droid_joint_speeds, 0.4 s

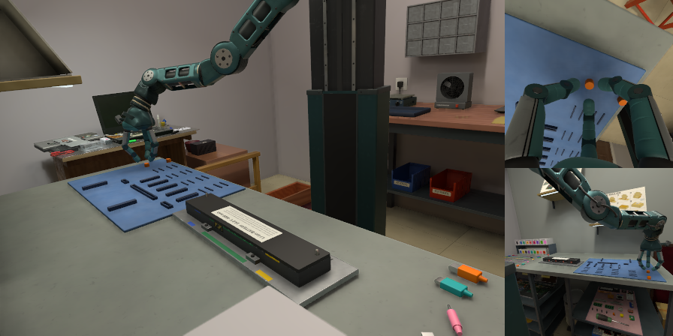R joints 69 39 48 33 -62 122, 326 -490 891, 0 0 -100, -94 34 0, 31, tips 0 -24 152, 21 12 152, -21 12 153. Torso joints 782. Base. Camera 943 507 1161, -72 -63 -29, -64 77 -8

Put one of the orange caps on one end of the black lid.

[0.01, 0.02, -0.20, 0.07, 0.17, -0.11, 0.91, 0.000, 0.012, 0.000, -0.009, -0.005, 0.001, 0.010, -0.005, 0.001, 0.000, 0.000, 0.000, 0.000]
